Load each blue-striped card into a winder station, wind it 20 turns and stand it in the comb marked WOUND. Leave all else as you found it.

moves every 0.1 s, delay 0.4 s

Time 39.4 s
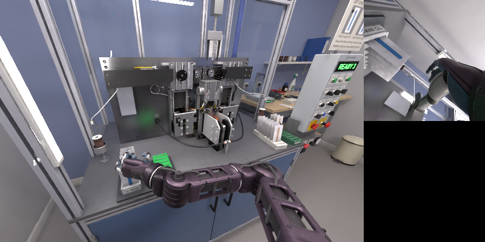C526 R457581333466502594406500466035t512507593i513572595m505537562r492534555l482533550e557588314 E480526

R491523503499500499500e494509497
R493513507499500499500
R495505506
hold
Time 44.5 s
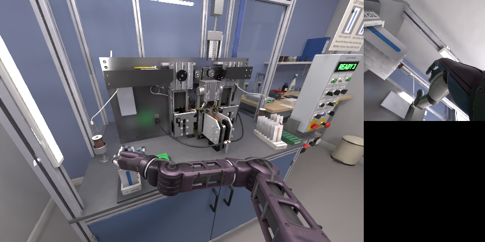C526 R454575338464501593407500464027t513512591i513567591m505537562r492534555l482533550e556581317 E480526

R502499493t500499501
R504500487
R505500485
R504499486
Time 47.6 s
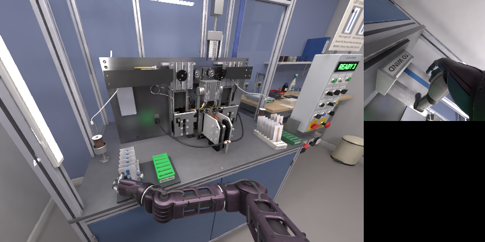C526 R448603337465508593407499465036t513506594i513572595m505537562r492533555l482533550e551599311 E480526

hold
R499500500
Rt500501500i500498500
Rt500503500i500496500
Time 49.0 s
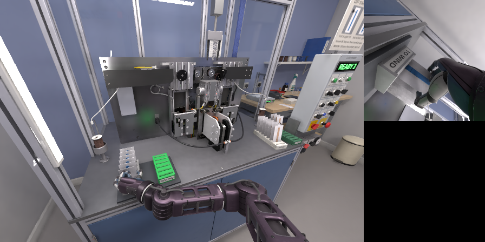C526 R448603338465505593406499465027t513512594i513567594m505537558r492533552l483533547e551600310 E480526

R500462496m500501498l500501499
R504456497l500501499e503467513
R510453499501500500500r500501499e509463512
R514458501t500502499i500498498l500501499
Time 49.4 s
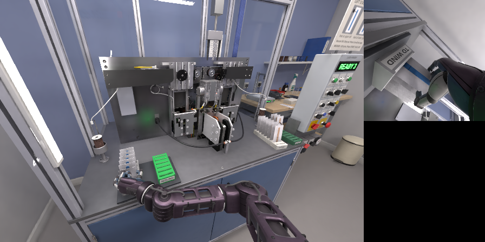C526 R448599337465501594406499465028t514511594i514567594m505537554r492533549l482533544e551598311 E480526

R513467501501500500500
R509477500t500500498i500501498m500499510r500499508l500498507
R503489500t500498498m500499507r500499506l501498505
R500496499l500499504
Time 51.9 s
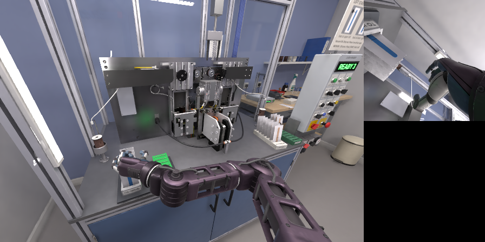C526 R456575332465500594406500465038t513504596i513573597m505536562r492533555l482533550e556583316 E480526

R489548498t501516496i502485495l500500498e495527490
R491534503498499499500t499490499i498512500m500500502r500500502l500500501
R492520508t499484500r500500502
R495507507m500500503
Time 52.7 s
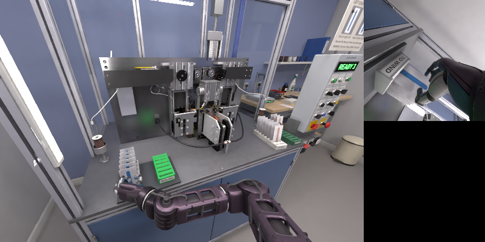C526 R450603333464507593407500464031t513510594i512570595m505536562r492534555l482533549e552599311 E480526

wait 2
R498500503499500500500
R497500507
R496500509
R496499508
R497499506
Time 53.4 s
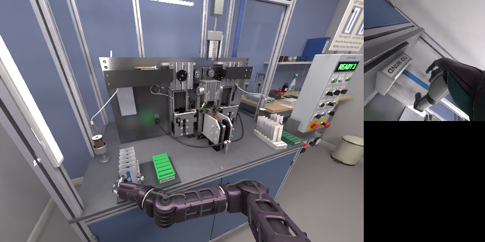C526 R449603334464508593407500464035t513507594i513572595m505536562r492534556l482533550e552599311 E480526

R497500505
R498500503
hold
hold
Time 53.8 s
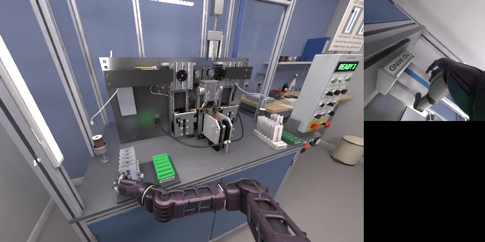C526 R448603337464508593407500464035t513507594i513572595m505536562r492534556l482533550e551598312 E480526

hold
Rt500503501i500496500
Rt500506500i500493499m500500498r500500498l501500498
R499500499501500500500t500507500i500492499m500500497
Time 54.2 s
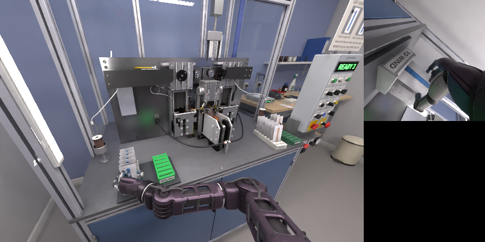C526 R448603338464508593407500464036t513506594i513573595m505536562r492534556l482533550e551598312 E480526

R500499498502500501500r500500497
R500499498503500501500t500505500i501496500m500500497l500500498
R500499498503500501500i501497500r500500498
R500499498503500501500t500503500i501496500m500500497r500500498l500500498
R500498497503500501500
R500493496503500501500i500496499m500500497r500500498l501501498
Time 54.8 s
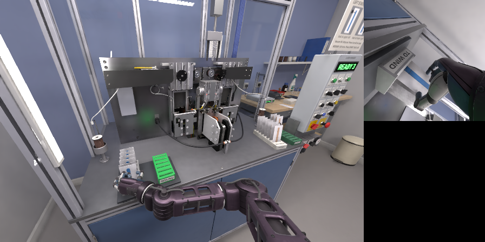C526 R448603338464506593407500464030t513510594i512569594m505536559r492533553l482533547e551599311 E480526

R500483497
R500473498m500500498r500500498l500501498
R500465499
R504459499
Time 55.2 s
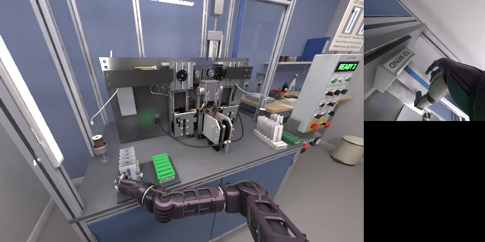C526 R448602337464502593407500464030t513510594i513569595m505537556r492533551l482533545e552600311 E480526

R509455500501500500500m500501499r500501499l500501499e508465511
R513458501
R512466501501501500500
R508477500
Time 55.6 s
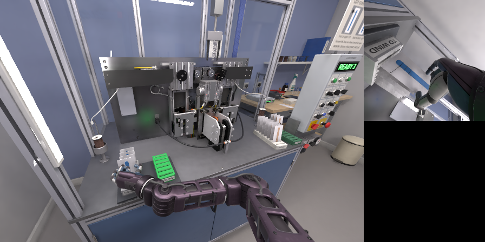C526 R449589337464501593407500464030t513510594i513569594m505537554r492533549l482534543e552592314 E480526

R503489499r499501499
hold
hold
hold
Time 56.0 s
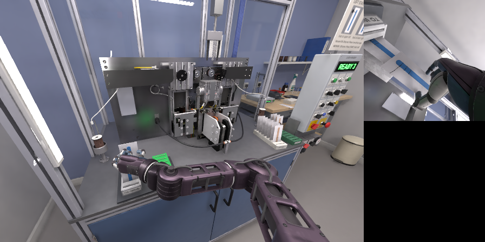C526 R454575337465500594406500465031t513510594i513569594m505537553r492534548l482535543e555581317 E480526

B500497500
B500492500
R501499500 B501485500
B501479500
B501474500
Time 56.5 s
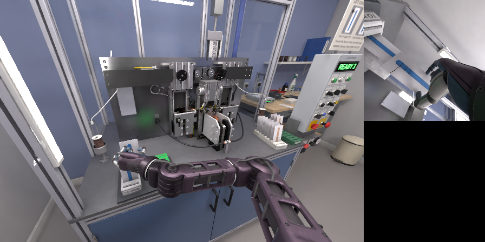C526 R454575337465500594406500465031t513510594i513569594m505538553r491535547l482535543e556580317 E480526

B502468500
B503463500
B502459500
B502453500
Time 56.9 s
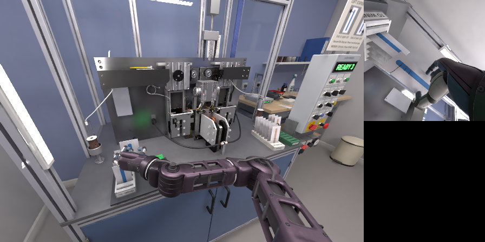C526 R454574338465500594406500465031t513510594i513569594m505537553r491535547l482535543e556580317 E480526

B503449500
B503445500
B503443500
B503441500
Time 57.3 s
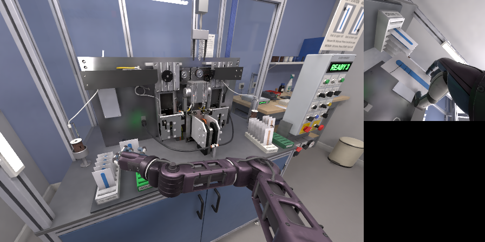C526 R454574338465500594406500465031t513510594i513569594m505538553r491535547l482535543e557580317 E480526

B504438500
B504436500
B504434500
B503435500
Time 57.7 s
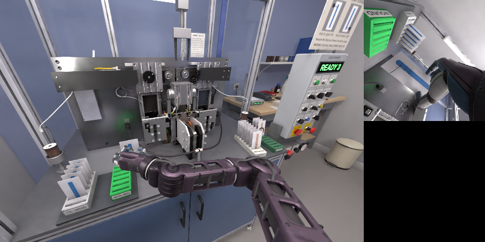C526 R454574338465500594406500465031t513510594i513569594m505537553r491535547l482535543e556580317 E480526

B503434500
B503434500
B504436500
B504438500
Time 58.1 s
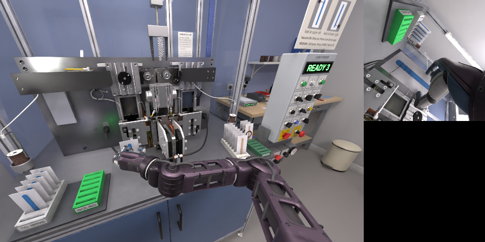C526 R454574337465500594406500465031t513510594i513569594m505538553r491535547l482535543e556580316 E480526

B503439500
B503443500
B503445500
B503448500
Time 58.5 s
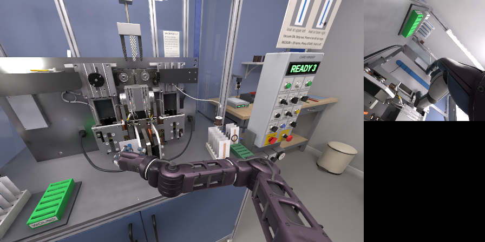C526 R454574337465500594406500465031t513510594i513569594m505537553r491535547l482535543e556580317 E480526

B503452500
B502457500
B502463500
B502468500
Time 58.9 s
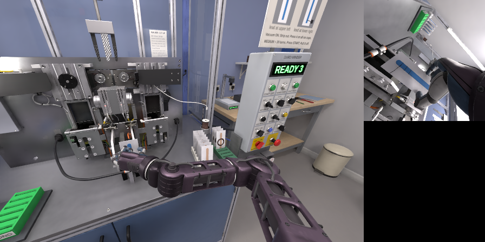C526 R454574337465500594406500465031t513510594i513569594m505537553r491535547l482535543e556580317 E480526

B501473500
R499500499 B501479500
B501485500
B501490500
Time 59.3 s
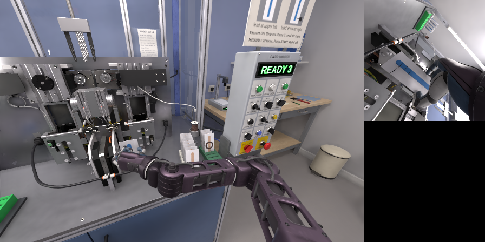C526 R454574337465500594406500465031t513510594i513569594m505538553r491535547l482535543e555580317 E480526

hold
hold
hold
hold
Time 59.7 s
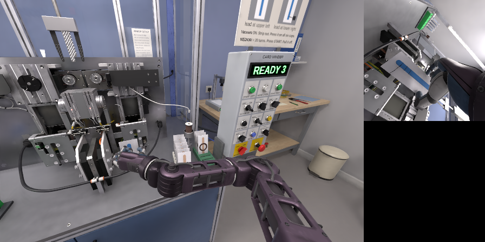C526 R454574337465500594406500465031t513510594i513569594m505537553r491535547l482535543e555580317 E480526

hold
R498500509
R494501521501500500500
R490501534502500501500
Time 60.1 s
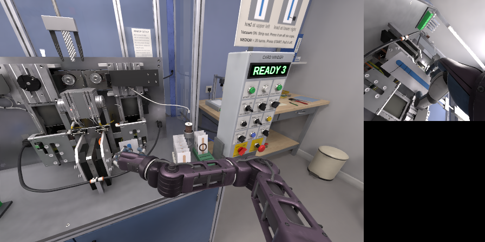C526 R454575337465500594406500465031t513510594i513569594m505537553r491535547l482535543e556580317 E480526

R488503542
R488507546502499500500
R488513546502499500500
R488521543
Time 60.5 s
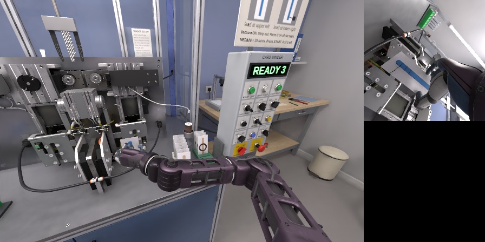C526 R452575345465499594406500465031t513510594i513569594m505537553r491535547l482535543e555580317 E480526

R487528539
R488528533
R489524528
R490517524
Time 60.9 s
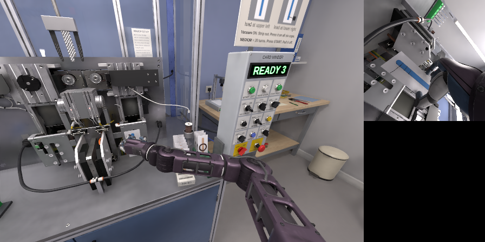C526 R448580364464497593407500464031t513510594i513569594m505537553r491535547l482535543e550583317 E480526

R490511522
R490505520
R491503517
R495501510
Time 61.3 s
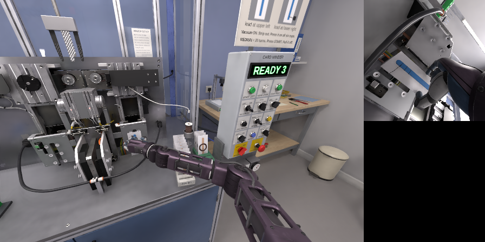C526 R443590376464497593407500464031t513510594i513569594m505537553r491535547l482535543e541589317 E480526

hold
hold
hold
hold
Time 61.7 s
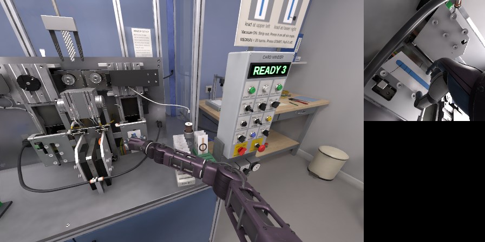C526 R440592384464497593407500464031t513510594i513569594m505537553r491535547l482535543e535590317 E480526

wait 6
R497498505501501501500
R495498511502501502500
R494499513502501501500
R495500511
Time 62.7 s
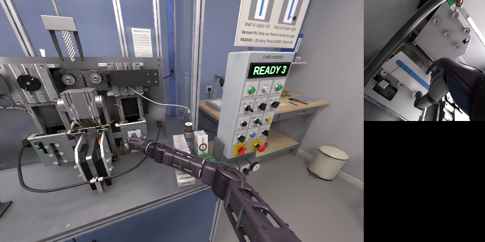C526 R440592384464497593407500464031t513510594i513569594m505537553r491535547l482535543e535590317 E480526

R496499509
R496499507
R497499505
R497499503
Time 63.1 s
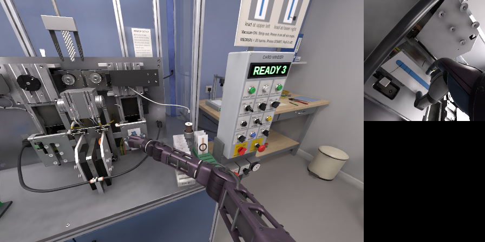C526 R439591388465495594406500465031t513510594i513569594m505537553r491535547l482535543e530591316 E480526

R499499502
hold
hold
Rr500501500
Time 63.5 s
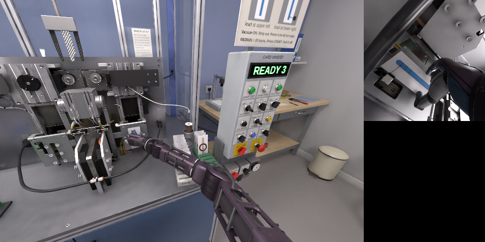C526 R437591391465495594406500465031t513509594i513569594m505537553r491535547l482535543e526590316 E480526

Rt500502501i500499501m500500502r500500501l500499501
Rt500498502i500503502m500499506r500499505l500499503
Rt500495502i500505503m500499507l500499504
Rt500494502i500506502m500500505l500499503
R499500501t499493502i500504502m500500504r500500502
R500500500t499493502i500502500r500500502l500500501
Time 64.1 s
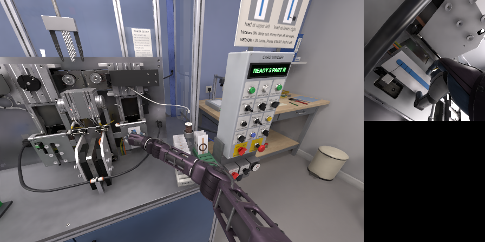C526 R437591392466495594406500466031t513510594i513569595m505537554r491535548l482535543e525590316 E480526

R503500495t499493502l500500501
R507499488t498493501r500500502l501500501
R508498480499500500500t499497500i500499500l501500501
R509495473t500502499l500500501
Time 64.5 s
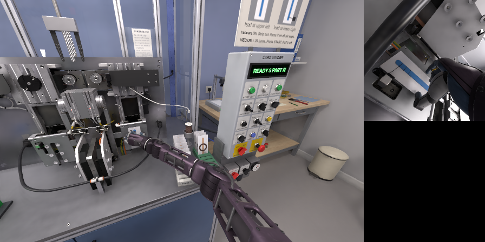C526 R437591391466495594406500466036t513507596i513575597m505537561r491534553l481533547e526590317 E480526

R513489466497499499500r500500501l500500501
R519484462496498498500l500500501
R527476463497499498500t500501500
R533469467
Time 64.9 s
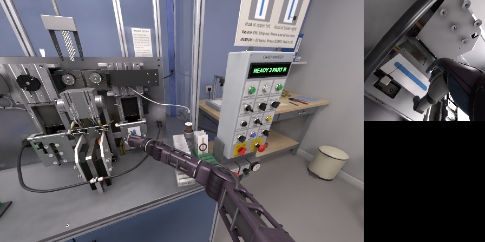C526 R439591387466495594406499466042t512501597i513575597m505536562r491534554l482533548e531591316 E480526

R537465472e545467497
R539466475500501500500
R543468478500502500500
R546471481500503500500
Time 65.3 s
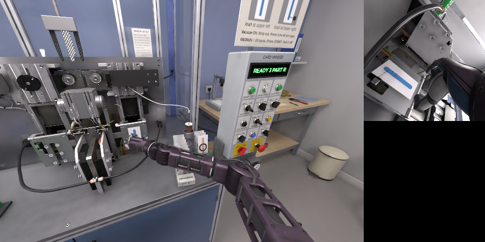C526 R447585374465499594406500465039t512504596i513574597m505536562r491534555l482533549e546585317 E480526

R549475485500505500500
R552477487500506500500
R553479489500506500500
R554479489500506500500
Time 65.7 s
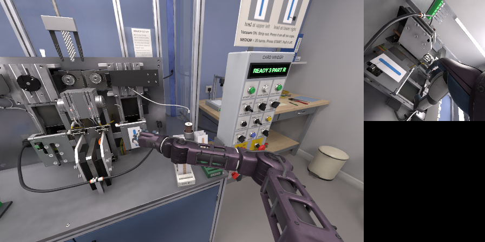C526 R465571363467500594406500467039t512504596i513574597m505536562r491534555l482533549e568571313 E480526

R553479489500506500500
R553479489500507500500
R554478489500507500500
R553479490500507500500
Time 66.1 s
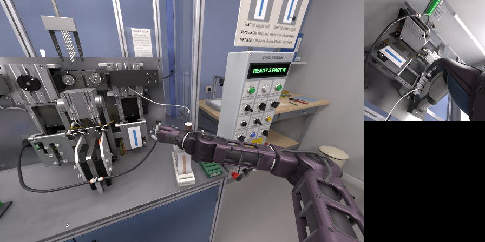C526 R486563358474500597403500474039t512504596i513574597m505536562r491534555l482533549e585565302 E480526

R554479490500506500500
R553480490500506500500
R552481492501507500500
R552482495500507500500
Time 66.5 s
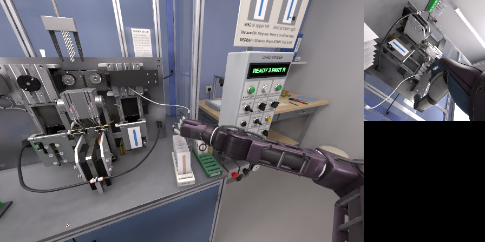C526 R508555354483500599401500483039t512504597i513574597m505536562r491534555l482533549e599562286 E480526

R553483499500507500500e513506465
R553484502500507500500e509507470
R553485506500507500500
R553487509500508500500
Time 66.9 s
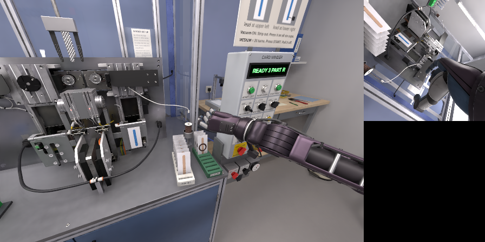C526 R530547351492500600400500492039t512504596i513574597m505536562r491534555l482533549e608563269 E480526

R553489513500508499500
R553489515500508499500
R552489516500508500500
R553490516500508500500
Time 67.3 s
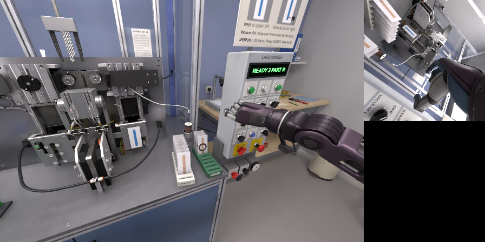C526 R552541352501500600400499501039t512504597i513574597m505536562r491534555l482533549e611565259 E480526

R553490516500508500500
R553490517500508500500
R552490517500508500500
R551490517500508500500
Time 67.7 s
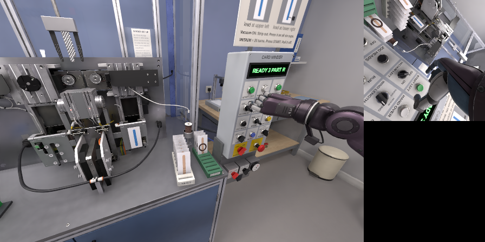C526 R574536358512500599401500512039t512504597i513574597m505536562r491534555l482533549e611565258 E480526

R543492518500507499500
R534494521500506499500
R522496526
R513498528500502500500
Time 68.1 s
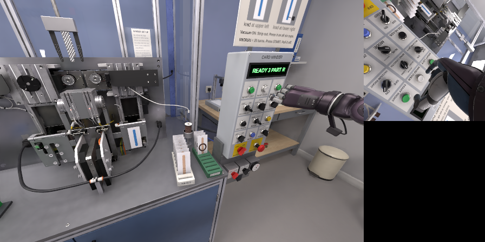C526 R596533365522500598402499522039t512504597i513574597m505536562r491534555l482533549e610565262 E480526

R504499524
R499500517
R496500512
R496500509
